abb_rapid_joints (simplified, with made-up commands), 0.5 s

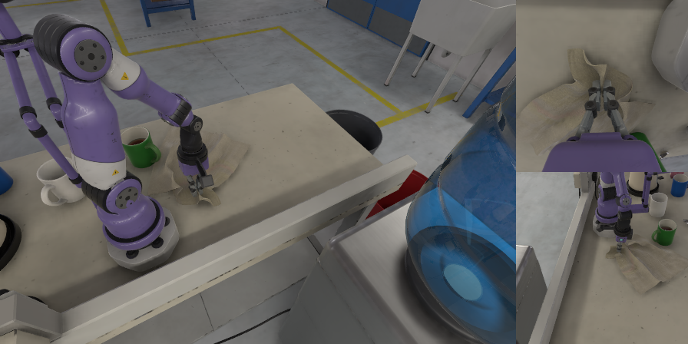R joints -14 6 144 3 37 -67, 163 31 24, -12 -7 -99, -98 18 11, 2. Camera -4 -369 585, 45 46 -76, 74 -67 4
MoveAbsJ [-14.0,6.0,144.3,2.5,37.4,-67.2], v10, fine, tool0;
g_MoveTo 2.3;

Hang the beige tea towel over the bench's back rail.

MoveAbsJ [-8.9,-8.4,133.0,24.6,62.7,-90.9], v300, fine, tool0;
g_MoveTo 0.0;
